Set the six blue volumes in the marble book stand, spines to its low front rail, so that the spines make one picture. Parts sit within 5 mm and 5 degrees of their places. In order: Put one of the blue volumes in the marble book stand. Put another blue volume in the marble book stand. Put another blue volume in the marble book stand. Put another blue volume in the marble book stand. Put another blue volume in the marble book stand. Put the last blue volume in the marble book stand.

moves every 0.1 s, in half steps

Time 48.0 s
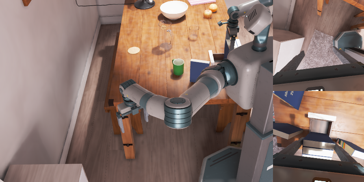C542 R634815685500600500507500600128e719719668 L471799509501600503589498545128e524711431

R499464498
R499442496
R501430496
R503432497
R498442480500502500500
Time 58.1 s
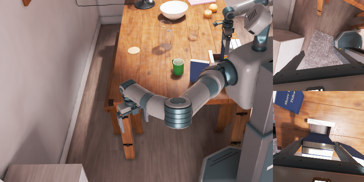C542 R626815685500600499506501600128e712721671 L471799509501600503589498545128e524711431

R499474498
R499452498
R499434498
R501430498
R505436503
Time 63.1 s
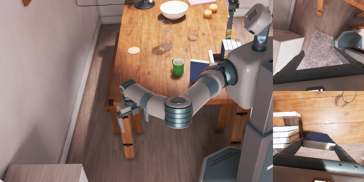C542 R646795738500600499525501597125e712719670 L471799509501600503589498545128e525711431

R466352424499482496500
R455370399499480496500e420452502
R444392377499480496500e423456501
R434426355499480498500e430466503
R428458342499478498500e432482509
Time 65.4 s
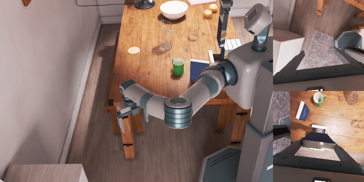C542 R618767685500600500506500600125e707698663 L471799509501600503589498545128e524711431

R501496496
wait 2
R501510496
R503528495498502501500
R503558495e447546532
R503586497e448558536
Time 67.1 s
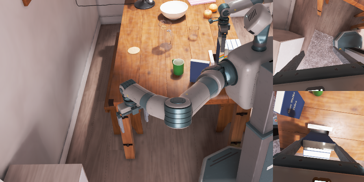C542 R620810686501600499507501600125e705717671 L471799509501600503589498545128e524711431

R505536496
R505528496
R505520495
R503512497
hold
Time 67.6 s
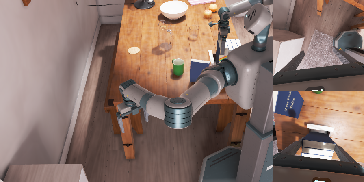C542 R620815686501600499507501600125e705720672 L471799509501600503589498545128e524711431

hold
R503502497500500500500
hold
hold
hold
R503498497500500500500
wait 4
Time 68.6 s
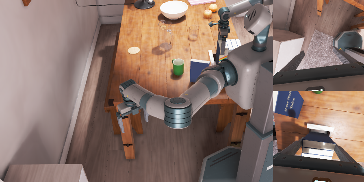C542 R620815686501600499507501600125e705720672 L471800509501600503589498545128e524711431

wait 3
R503498495500500500510
R503500495
hold
R503496497
R502484499
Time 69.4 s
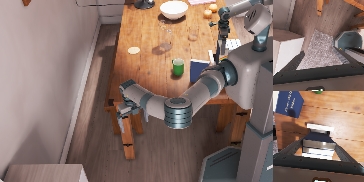C542 R620815685501600499507501600128e705720672 L471799509501600503589498545128e524711431

R502462499
R500440500
R501430498
R501432496
R490444486499492498500
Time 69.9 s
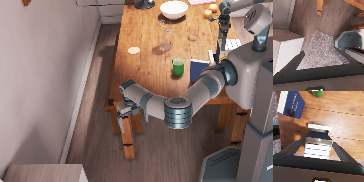C542 R620805686500600499507501600128e707716671 L471800509501600503589498545128e524711431

R468454469499480498500
R441470444498458499500e399504516
R413484421496434499500e368510519
R396496403494412500500
R387502395493398498500
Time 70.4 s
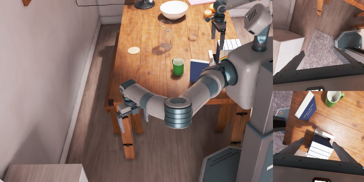C542 R608799675502600498476502597128e695711671 L471799509501600503589498545128e524711431

R385506393493390498500
R384506392493388498500
R389512394493394498500e327548493
R394518399495406497500
R414526418497428497500
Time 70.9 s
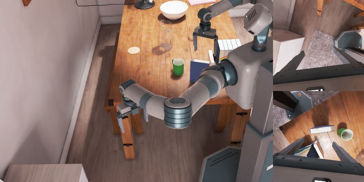C542 R585800656507600496417508555128e666714671 L471800509501600503589498545128e524711431

R440532442498452499500
R467530466498472501500
hold
R496510493
hold
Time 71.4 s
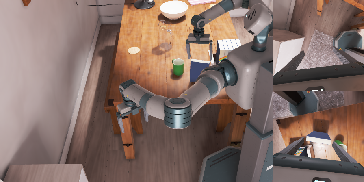C542 R578805649508600497407509535128e655717669 L471799509501600503589498545128e524711431

hold
hold
hold
R501506496
R503512495
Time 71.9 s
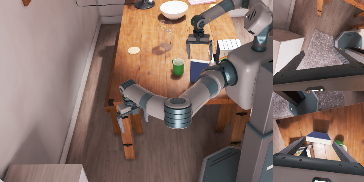C542 R577806649508600497407509535128e655717669 L471800509501600503589498545128e524711431

R505520495
R505524495
R507528494502500499500
R507530494
R504536493504500505500
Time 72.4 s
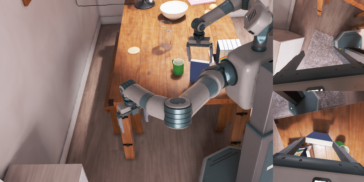C542 R578811648508600497407509535128e655720670 L471800509501600503589498545128e524711431

R502542493503500510500
R499544496504500513500
R499538498504500513500
R499526498
R499516496504500505482
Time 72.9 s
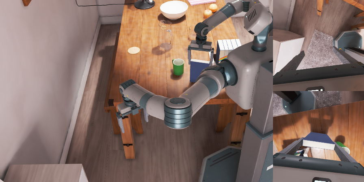C542 R578818648501600500406501535128e657725671 L471800509501600503589498545128e524711431

hold
hold
hold
R501500496
R501480496
R501452496
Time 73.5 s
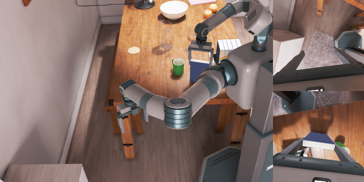C542 R578818648501600500406501535125e657725672 L471800509501600503589498545128e524711431

R499406496e500470494
R501370496e506452490
R502342499e511440487
R507330502501506502500e515440485
R519328517501528502500e525440485
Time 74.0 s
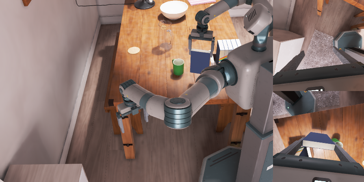C542 R578794649501600501407500535125e661710668 L470800508501600503589498545128e524711431

R535338536501556502500e540442487
R557362563501586502500e557454490
R578390584501606502500e572470496
R596428604500620500500e578492505
R603458614501622502500e576508510
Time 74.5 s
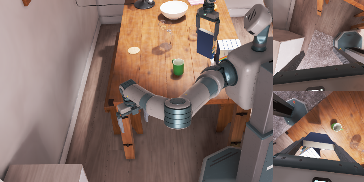C542 R590768662500600500440500580125e678695664 L471800509501600503589498545128e524712431

R607482619500616500500e566522514
R603492614500602500500e552530514
R587496594500576500500
R565496569502552499500
R538496539
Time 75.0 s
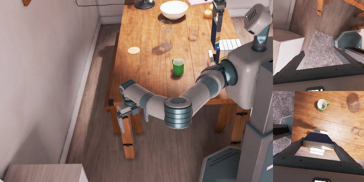C542 R608767683500600499501501600125e698695664 L471799509501600503589498545128e524712431

hold
hold
hold
hold
R501508498
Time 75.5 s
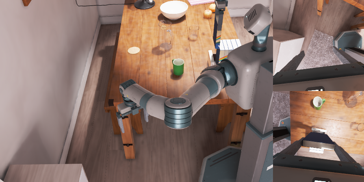C542 R611766686501600500506500600125e700695663 L471799509501600503589498545128e524712431

R501522498498498501500
R503542497
R505558496
R507572496
R507582496499500498500e448564536
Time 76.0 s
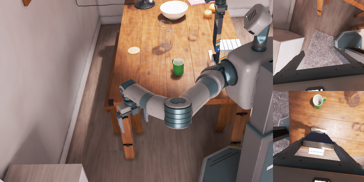C542 R611775686500600500506500600125e700700666 L471799509501600503589498545128e524712431

R509582493e447562534
R507578494e447560532
R505566495
R505556495
R503550497
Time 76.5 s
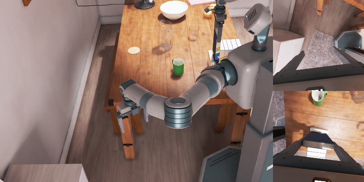C542 R612790686501600499506501600125e699706669 L471799509501600503589498545128e524711431

R503550497
R503552497
R501554498
R501560498
R502564499500500500500
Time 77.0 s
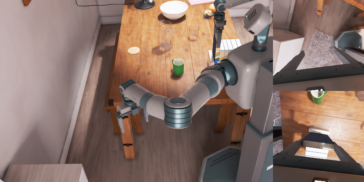C542 R612800686501600499506501600125e699712671 L471799509501600503589498545128e524711431

R502562499
R504556501
R504548499e453552517
R504542499e452546516
R503532495
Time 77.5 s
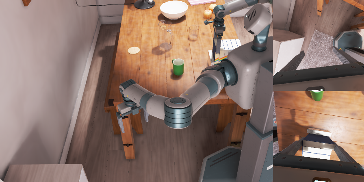C542 R612813687500600499506501600125e698717673 L471800509501600503589498545128e524711431

R501520496
R501510496
R501504498
hold
hold
R503498497
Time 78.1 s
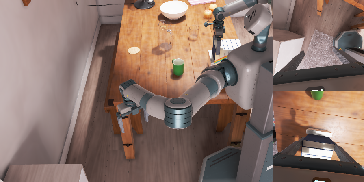C542 R612815686501600499506501600125e697718673 L471800508501600503589498545128e524711431

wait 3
R503498495500500500500
hold
hold
R503498497
hold
R503502497500500500510
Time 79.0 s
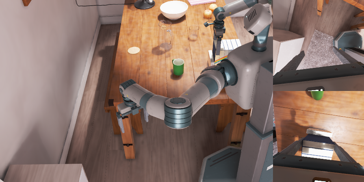C542 R612815686500600499506501600125e697718673 L471800509501600503589498545128e524711431

hold
R503500497
R501492498
R500478500
R500454500
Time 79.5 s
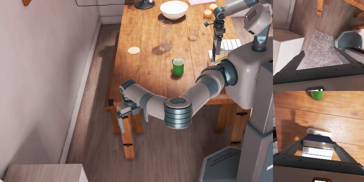C542 R612814686500600499506501600128e698718673 L471800509501600503589498545128e524712431

R501432498
R501414498
R501406496
R503404487e462476496
R505406474
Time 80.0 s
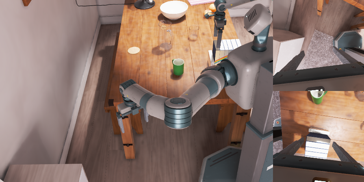C542 R612798686500600499506501600128e700710670 L471800509501600503589498545128e524712431

R508418462
R510432454
R509452458
R505468467
R504484478
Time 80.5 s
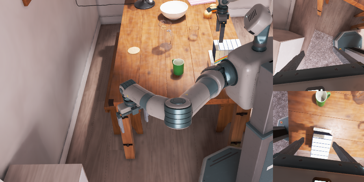C542 R613785679500600500506500600128e702703667 L471800508501600503589498545128e524712431

hold
hold
hold
hold
hold
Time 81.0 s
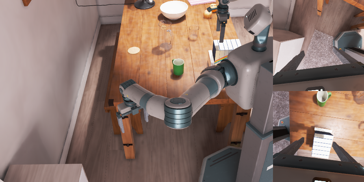C542 R613784678500600499506501600128e702702666 L471800509501600503589498545128e524712431

hold
hold
hold
hold
hold
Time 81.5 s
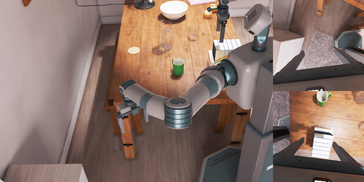C542 R613784678500600499506501600128e702702666 L471800509501600503589498545128e524712431

done
